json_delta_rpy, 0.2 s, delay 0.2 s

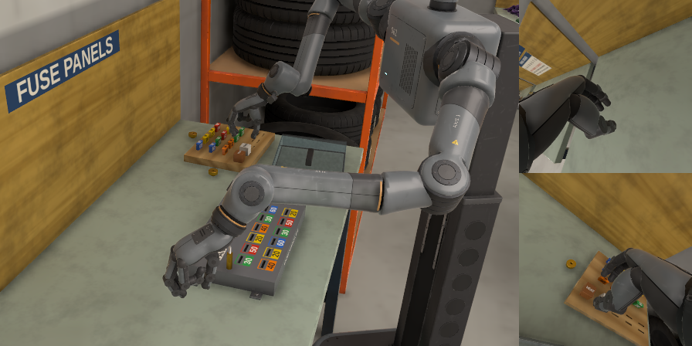R 447 -352 120, 1 0 -100, 89 -46 1, 43, tips 17 17 123, 26 77 125, 6 76 124, -13 40 67. L 667 436 168, -1 1 -100, -98 -17 1, 30, tips 17 -24 124, 26 -70 125, 6 -70 124, -13 -40 67. Base. Camera 739 1327 872, -18 -87 -46, -98 18 5

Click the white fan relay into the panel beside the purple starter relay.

{"right": {"position": {"x": -3.0, "y": -10.4, "z": -17.0}}, "left": {"grip": 0.32}}
